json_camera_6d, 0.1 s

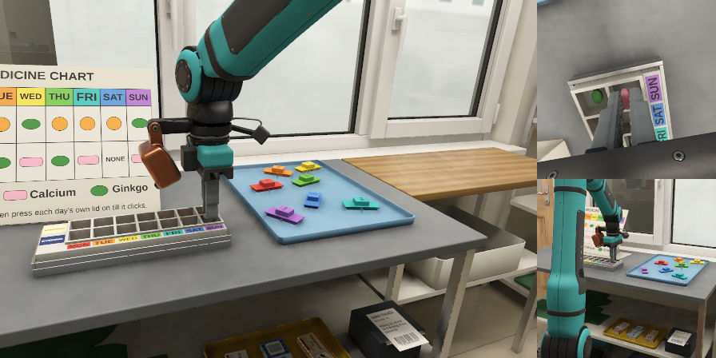R -100 53 660, -4 94 34, 38 33 -86, 9. Camera 331, 5 -94 -34
{"arm": {"position": [-0.100, 0.053, 0.660], "rotation": [0.924, -0.090, 0.371, 0.379, 0.331, -0.864], "gripper": 0.009}}

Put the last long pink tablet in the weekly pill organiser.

{"arm": {"position": [-0.101, 0.055, 0.660], "rotation": [0.924, -0.086, 0.373, 0.380, 0.330, -0.864], "gripper": 0.007}}
